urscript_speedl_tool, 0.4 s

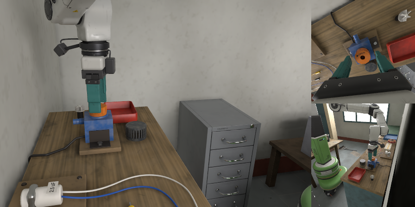R -143 213 623, 0 100 0, -3 0 100, 72. Camera 1100, 1 32 95, 100 -2 0

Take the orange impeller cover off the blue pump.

speedl(in_tool([0.003, 0.001, 0.027, -0.01, -0.01, 0.00]), a=5)
rq_move(59)
